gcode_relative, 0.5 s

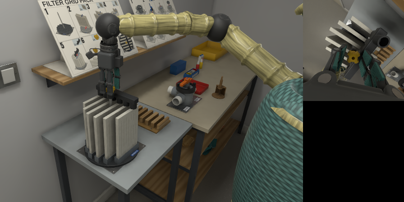R 655 284 310, 1 0 -100, 55 -84 0, 48. Camera -89 699 734, 66 -56 -49, -62 -78 6

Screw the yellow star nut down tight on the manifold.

G91 G1 X0.0 Y0.3 Z-0.2 A0.1 B0.0 C7.5 S24.2
